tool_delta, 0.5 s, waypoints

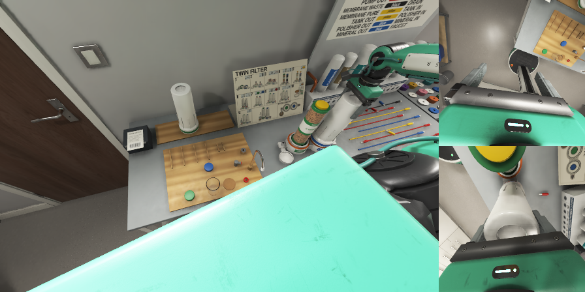R 530 488 510, 3 100 -2, -11 2 99, 90. L -421 202 118, 0 100 0, 90 0 43, 110. Base. Head -25 57. Camera 750, 0 84 55, 100 0 0

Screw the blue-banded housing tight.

R498498506502502623490 L501500500500500500500 B500500500 E500500
